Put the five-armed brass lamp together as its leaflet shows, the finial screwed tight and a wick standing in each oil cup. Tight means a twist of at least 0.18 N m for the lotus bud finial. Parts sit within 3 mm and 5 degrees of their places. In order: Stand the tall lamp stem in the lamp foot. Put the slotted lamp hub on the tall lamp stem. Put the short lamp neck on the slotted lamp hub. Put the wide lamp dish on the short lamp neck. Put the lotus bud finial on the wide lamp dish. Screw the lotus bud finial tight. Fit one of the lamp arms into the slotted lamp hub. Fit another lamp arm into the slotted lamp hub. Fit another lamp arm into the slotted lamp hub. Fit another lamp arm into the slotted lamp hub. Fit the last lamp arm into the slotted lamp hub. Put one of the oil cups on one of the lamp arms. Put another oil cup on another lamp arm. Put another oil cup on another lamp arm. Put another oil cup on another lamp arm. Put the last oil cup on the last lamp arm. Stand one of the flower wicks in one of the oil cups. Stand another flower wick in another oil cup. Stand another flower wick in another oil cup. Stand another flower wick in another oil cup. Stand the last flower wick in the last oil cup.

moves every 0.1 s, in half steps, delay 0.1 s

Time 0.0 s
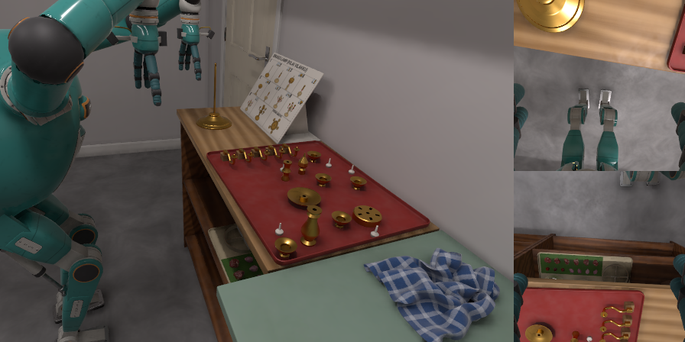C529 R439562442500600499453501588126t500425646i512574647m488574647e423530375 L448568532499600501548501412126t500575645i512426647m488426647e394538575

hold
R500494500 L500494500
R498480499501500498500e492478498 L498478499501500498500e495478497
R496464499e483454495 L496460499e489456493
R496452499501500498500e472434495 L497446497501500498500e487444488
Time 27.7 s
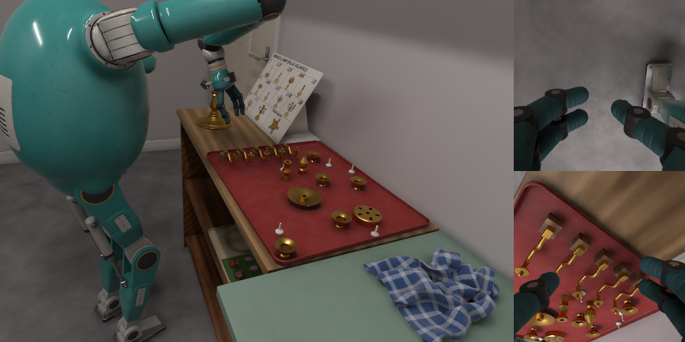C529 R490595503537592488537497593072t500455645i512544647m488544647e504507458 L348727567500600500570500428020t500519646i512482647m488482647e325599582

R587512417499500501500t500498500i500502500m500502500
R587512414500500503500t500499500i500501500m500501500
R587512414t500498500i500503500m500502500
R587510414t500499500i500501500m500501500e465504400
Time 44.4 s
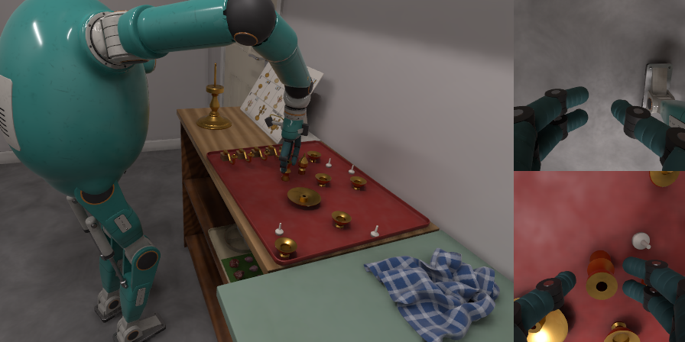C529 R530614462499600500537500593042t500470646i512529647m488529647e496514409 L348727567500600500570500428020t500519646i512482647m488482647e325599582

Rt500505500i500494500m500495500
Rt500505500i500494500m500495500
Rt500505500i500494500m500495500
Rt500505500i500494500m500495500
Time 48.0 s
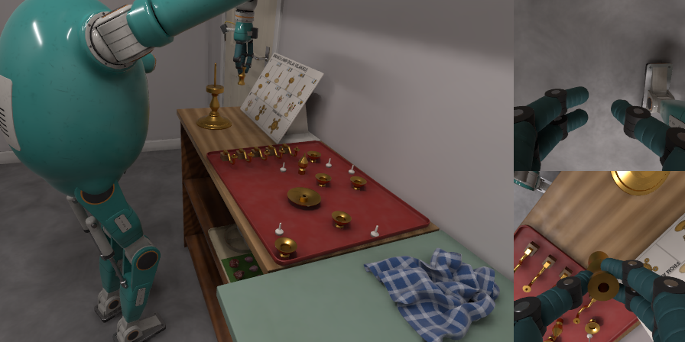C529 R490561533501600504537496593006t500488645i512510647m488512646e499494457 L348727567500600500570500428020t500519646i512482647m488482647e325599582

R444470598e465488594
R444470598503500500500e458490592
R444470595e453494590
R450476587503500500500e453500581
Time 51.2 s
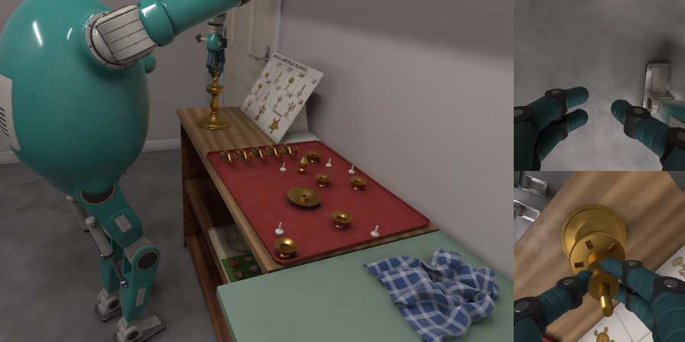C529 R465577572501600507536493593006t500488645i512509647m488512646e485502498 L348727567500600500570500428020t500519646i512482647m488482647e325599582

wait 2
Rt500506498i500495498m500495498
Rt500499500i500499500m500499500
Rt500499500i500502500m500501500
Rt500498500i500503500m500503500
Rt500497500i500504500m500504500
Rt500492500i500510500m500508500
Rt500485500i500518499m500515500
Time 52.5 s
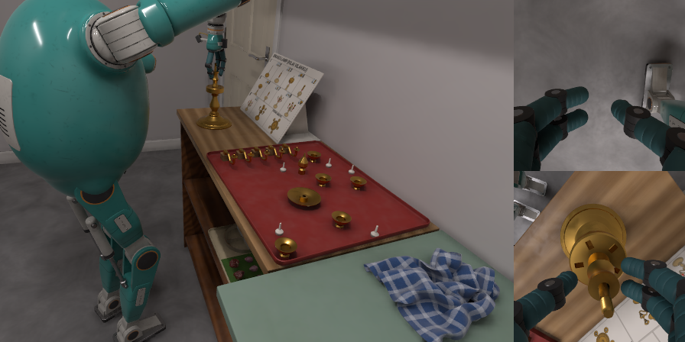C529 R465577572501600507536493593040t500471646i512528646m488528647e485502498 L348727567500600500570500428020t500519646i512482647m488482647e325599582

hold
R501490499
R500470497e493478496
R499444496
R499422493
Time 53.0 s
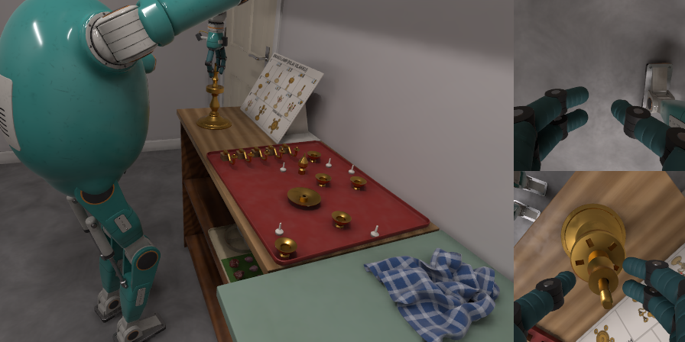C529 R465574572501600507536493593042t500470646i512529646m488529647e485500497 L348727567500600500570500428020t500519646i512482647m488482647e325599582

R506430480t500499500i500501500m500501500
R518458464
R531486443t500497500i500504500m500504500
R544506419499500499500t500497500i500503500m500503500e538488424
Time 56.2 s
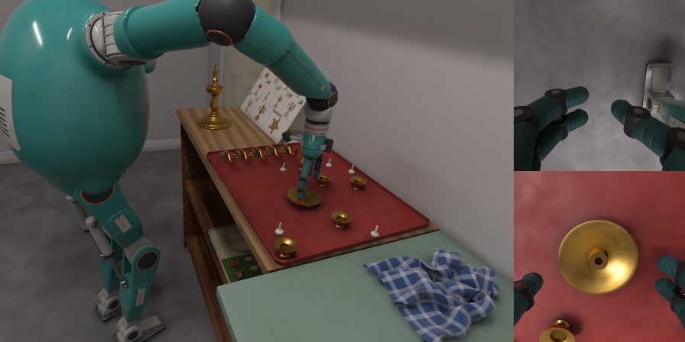C529 R540612433501600502537498593103t500439646i512560647m488560647e487514396 L348727567500600500570500428020t500519646i512482647m488482647e325599582

hold
R497518503499500501500
R496536504
R497544503 L500500500
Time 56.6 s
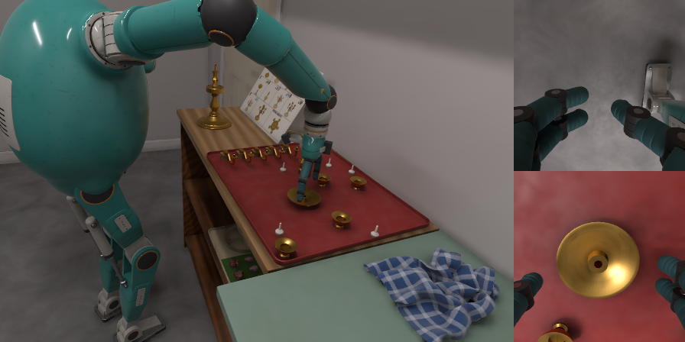C529 R540615433501600501537499593103t500439646i512560647m488560647e488514397 L348727567500600500570500428020t500519646i512482647m488482647e325599582

R500540503
R500526500
hold
hold
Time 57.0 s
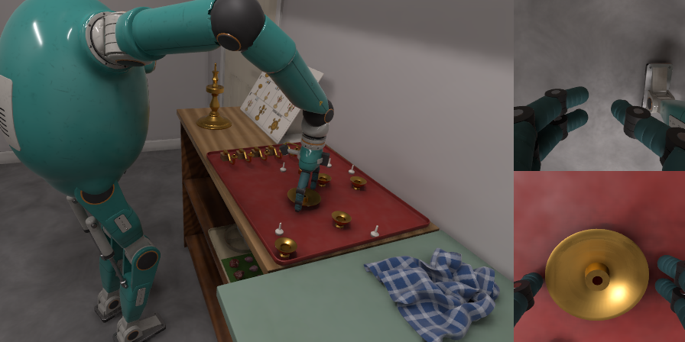C529 R540622434501600501537499593103t500439646i512560647m488560647e491516400 L348727567500600500570500428020t500519646i512482647m488482647e325599582

Rt500506500i500496500m500497500
Rt500514500i500489500m500489500 L500500500
Rt500512500i500488500m500489500
Ri500488500m500489500
Rt500493500i500499500m500501500
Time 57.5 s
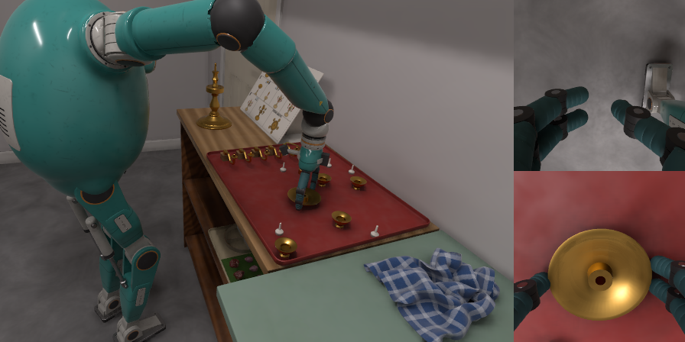C529 R540622434501600501537499593085t500449646i512551647m488552647e491516400 L348727567500600500570500428020t500519646i512482647m488482647e325599582

Rt500498500i500499500m500499500
Rt500504500i500498500m500497500
Ri500496500m500495500
Rt500508500i500491500m500492500
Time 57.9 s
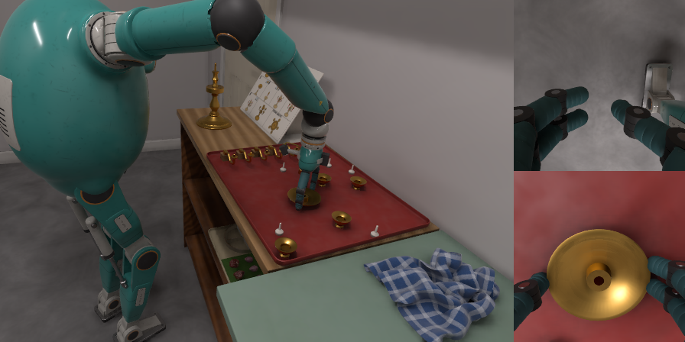C529 R540622434501600501537499593084t500448646i512549647m488549647e491516400 L348727567500600500570500428020t500519646i512482647m488482647e325599582

Rm500491500
R500498500t500508500
R500486500m500493500
R500472500
R500466500
R499468501
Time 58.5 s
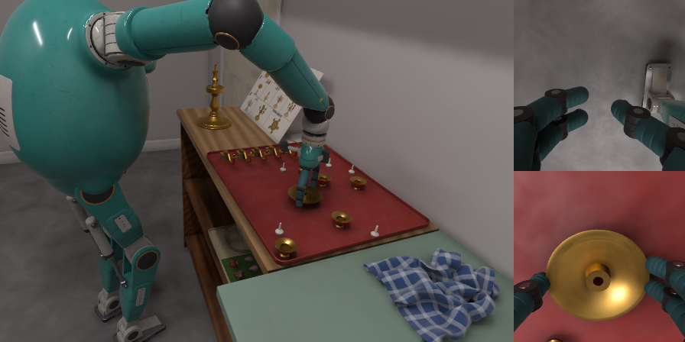C529 R540619434501600501537499593084t500447646i512548647m488548647e490515399 L348727567500600500570500428020t500519646i512482647m488482647e325599582

R500480500
hold
hold
hold
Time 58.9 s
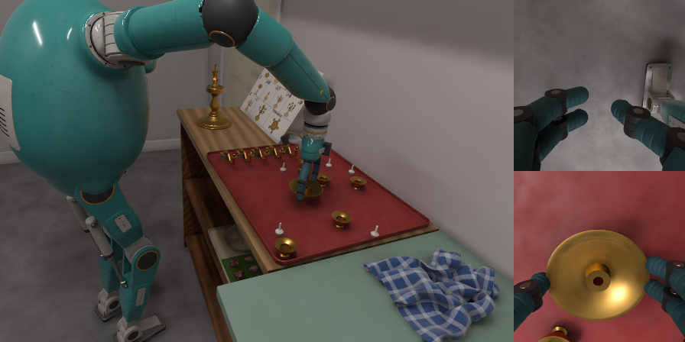C529 R540615434501600501537499593084t500447646i512548647m488548647e488514397 L348727567500600500570500428020t500519646i512482647m488482647e325599582

R491492520
R479482542500502500500
R467470567
R459462587500504500500
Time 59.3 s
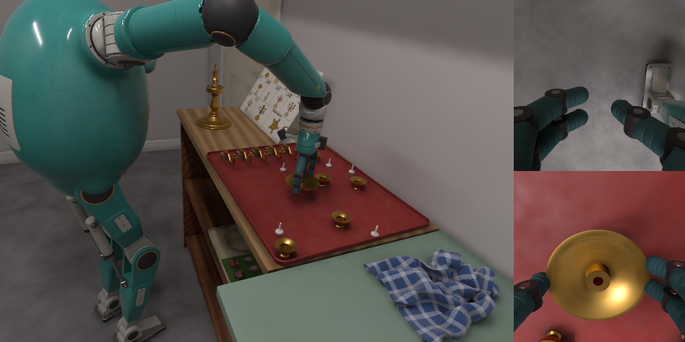C529 R537612440501600501538499593084t500447646i512548647m488548647e488514398 L348727567500600500570500428020t500519646i512482647m488482647e325599582

R451456599
R451454602501504501500
R451456602501504501500
R450456604501504501500e532490545
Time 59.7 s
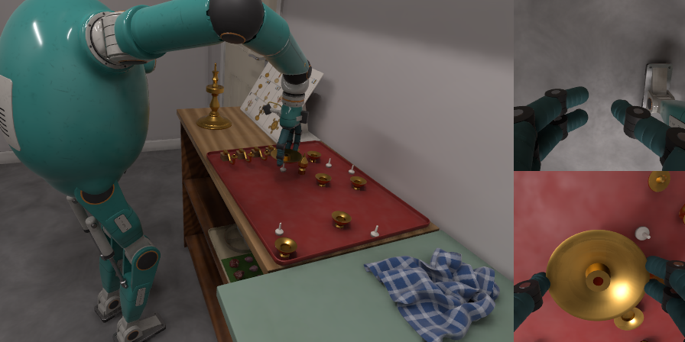C529 R526603461501600501540498591084t500447646i512548647m488548647e490513401 L348727567500600500570500428020t500519646i512482647m488482647e325599582

R450456604e533486557
R451454602500504500500
R450458601499504501500
R451452602501504501500
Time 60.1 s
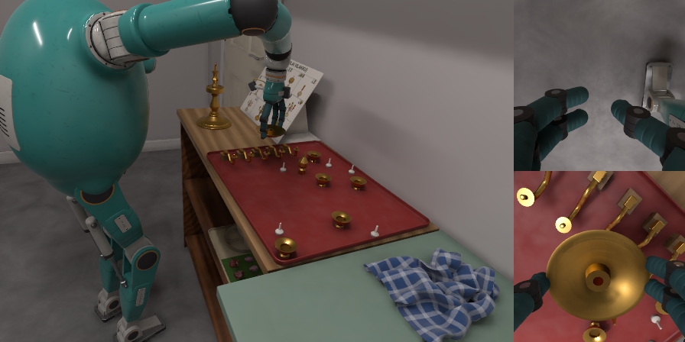C529 R515593484502600501543499590084t500447646i512548647m488548647e497511413 L348727567500600500570500428020t500519646i512482647m488482647e325599582

R450454604501504501500
R451456602501504501500e519478590
R451456602
R451454602501504501500
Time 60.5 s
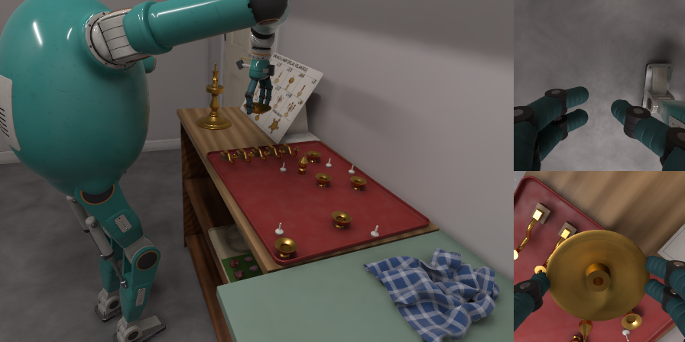C529 R505583507502600501546498589084t500447646i512548647m488548647e503507431 L348727567500600500570500428020t500519646i512482647m488482647e325599582

R451456602
R451456602500504500500e494476600
R451454602e485474603
R450454601500504500500e478480599
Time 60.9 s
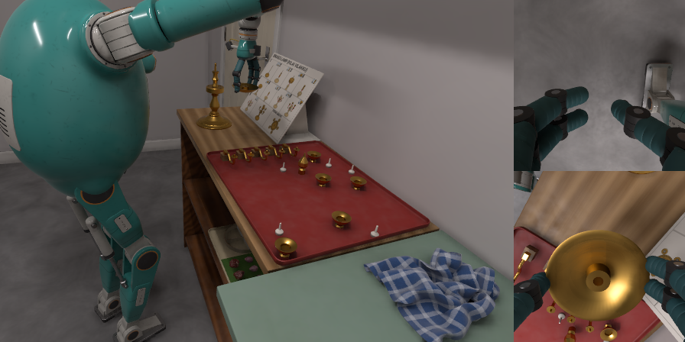C529 R494573530502600501548499587084t500447646i512548647m488548647e503502453 L348727567500600500570500428020t500519646i512482647m488482647e325599582

R450454601501504501500e471484597
R450454601e463484597
R453460598500502500500e458488595
R457460591501504499500e454490585
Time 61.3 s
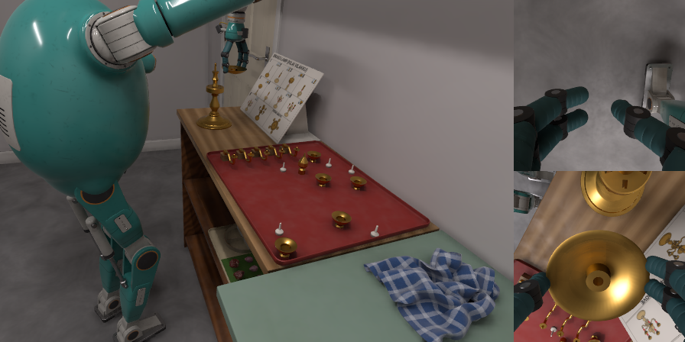C529 R483564552501600501550499586084t500447646i512548647m488548647e497498475 L348727567500600500570500428020t500519646i512482647m488482647e325599582

R467468570e462496564
R478476546503502500500e471496542
R490492521
hold
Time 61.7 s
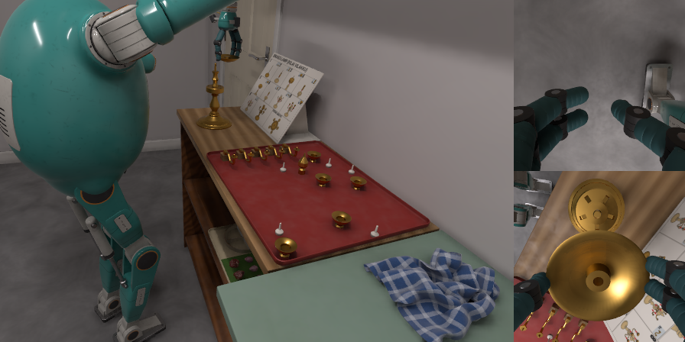C529 R476558566502600501552498585084t500448646i512548647m488548647e488497491 L348727567500600500570500428020t500519646i512482647m488482647e325599582

hold
hold
hold
R487502510
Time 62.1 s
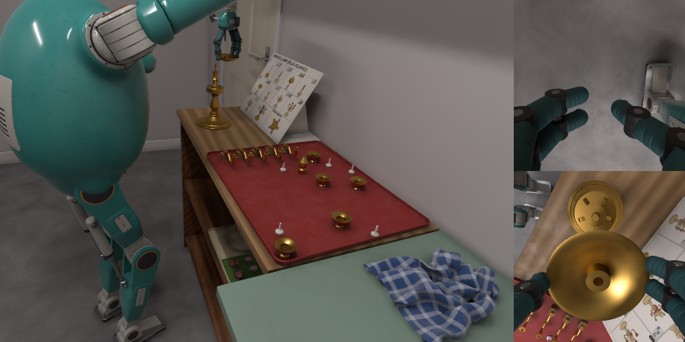C529 R476557566502600502552498585084t500448646i512548647m488548647e488497491 L348727567500600500570500428020t500519646i512482647m488482647e325599582

R471506519
R461508526
R458508529
R466510525
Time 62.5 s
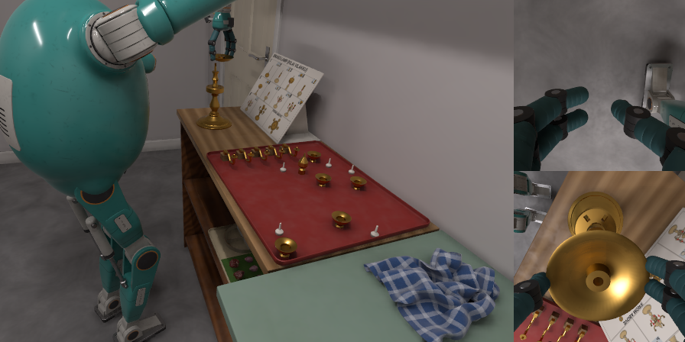C529 R470559570502600502552498585084t500448646i512548647m488548647e485498495 L348727567500600500570500428020t500519646i512482647m488482647e325599582

R476514515
R490516507
R497516503
R500510500
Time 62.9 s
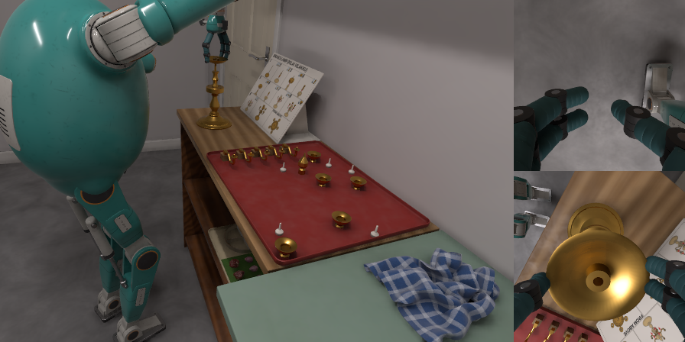C529 R465562573502600502552498585084t500447646i512547647m488548647e482499500 L348727567500600500570500428020t500519646i512482647m488482647e325599582

hold
hold
hold
R501514501
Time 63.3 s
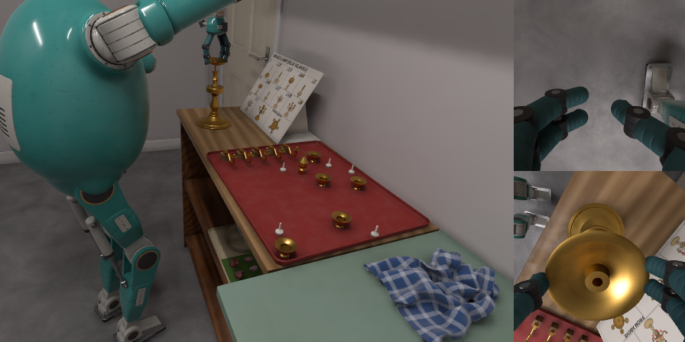C529 R465563573502600502552498585083t500447645i512547647m488548647e482500500 L348727567500600500570500428020t500519646i512482647m488482647e325599582

R501528501e501506504
R501530501
R501520501
R501510501
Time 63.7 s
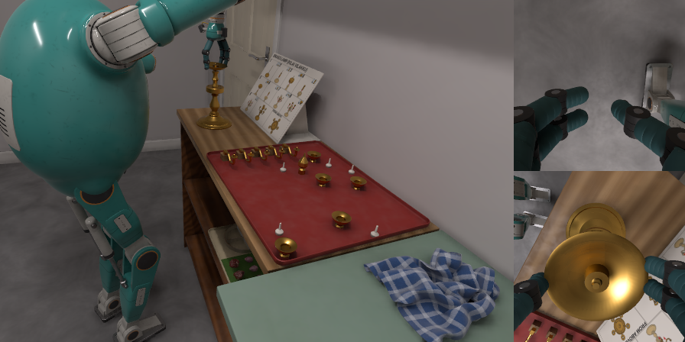C529 R465568573502600502552498585083t500447645i512546647m488547647e483501500 L348727567500600500570500428020t500519646i512482647m488482647e325599582

hold
hold
hold
R503500500t500505500i500498500m500497500
Rt500501500i500500501m500500501
